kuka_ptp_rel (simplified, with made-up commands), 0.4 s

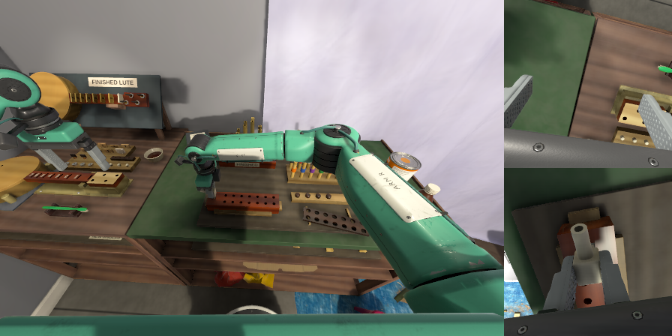R joints 87 -4 -99 77 -91 81 -6, 547 156 997, 0 0 -100, 100 -5 0, 24. L joints 102 79 -85 110 98 -105 32, 481 468 1200, 0 0 -100, 0 100 0, 110. Torso joints 729. Base. Camera 138 3 1524, 72 -1 -70, -1 -100 0

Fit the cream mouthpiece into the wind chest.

R: PTP_REL {A1 -0.10, A2 0.01, A3 -0.08, A4 -0.07, A5 -0.08, A6 -0.09, A7 -0.06}
R: GRIP(1.1)
